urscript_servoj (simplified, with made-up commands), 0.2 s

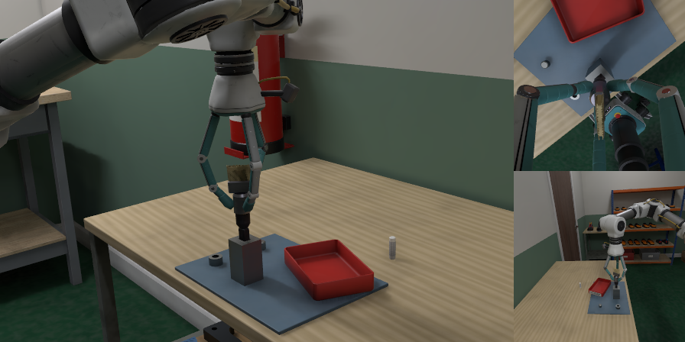R joints -28 119 34 108 -68 80 24, 462 -317 140, -1 0 -100, -99 -14 1, 22, tips 0 -16 199, 15 9 199, -16 9 199. Torso joints 282. Base. Camera -216 -1017 476, 68 67 -28, 69 -72 -5
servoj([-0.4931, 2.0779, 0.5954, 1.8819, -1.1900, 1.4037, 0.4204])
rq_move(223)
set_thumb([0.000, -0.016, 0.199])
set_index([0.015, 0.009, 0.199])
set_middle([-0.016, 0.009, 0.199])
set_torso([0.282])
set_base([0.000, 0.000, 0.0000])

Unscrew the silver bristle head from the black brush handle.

servoj([-0.5289, 2.0516, 0.6496, 1.8803, -1.2080, 1.4310, -0.1568])
rq_move(245)
set_thumb([0.000, -0.006, 0.196])
set_index([0.004, 0.002, 0.195])
set_middle([-0.003, 0.002, 0.195])
set_base([0.000, 0.000, -0.0001])
